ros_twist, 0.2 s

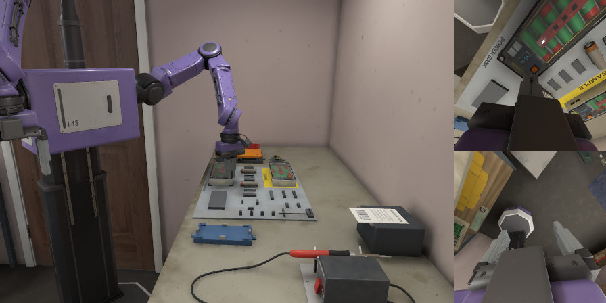R 415 -280 229, 0 0 -100, 0 -100 0, 94. L 375 373 49, 0 1 -100, 29 96 0, 5. Base. Camera 1125 -410 439, -67 69 -27, 72 70 -1

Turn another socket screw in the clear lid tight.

right_twist: {linear: {x: 0.000, y: 0.000, z: 0.000}, angular: {x: 0.00, y: 0.00, z: 0.00}}
right_gripper: {position: 0.094}
left_twist: {linear: {x: 0.000, y: 0.002, z: -0.001}, angular: {x: 0.00, y: 0.01, z: -0.12}}
left_gripper: {position: 0.020}
cmd_vel: {linear: {x: 0.000, y: 0.000}, angular: {z: 0.00}}
